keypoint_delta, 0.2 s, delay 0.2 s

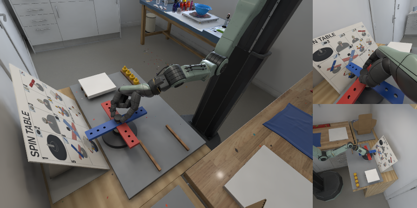R -94 473 385, -38 66 -65, -86 0 51, 14, tips 19 33 148, 21 79 150, 8 54 76, -14 52 68. Base. Camera 606, 8 71 70, 99 -11 0

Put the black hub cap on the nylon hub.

R499510500489500508513500494t501512497i501488497m500500500r500500500 B500500500
